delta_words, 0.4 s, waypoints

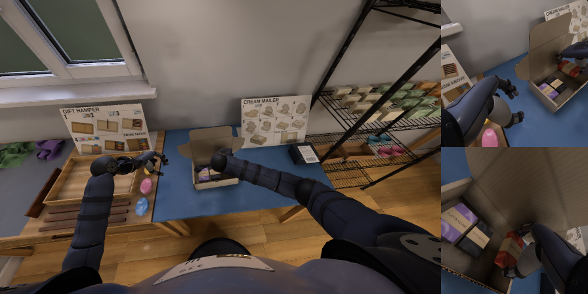R 31 655 402, 33 94 5, -16 0 99, 76, tips 15 2 125, 23 93 125, 7 93 125, -10 42 56, -22 42 51. L -257 575 329, 43 90 -4, -9 0 -100, 36, tips 15 -21 124, 23 -72 125, 6 -72 125, -10 -40 66, -21 -39 59. Base. Head -5 52. Camera 754, 0 79 61, 100 0 0

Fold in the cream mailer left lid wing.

R down 58 near 1 tipaway 0 close 15t502528499i499485500m500488499r500500500l501499501 L right 25 down 7 away 82 ccw 5 tipright 5 open 1t500500500i500501500m500500500r500500500l500500500 B500500500
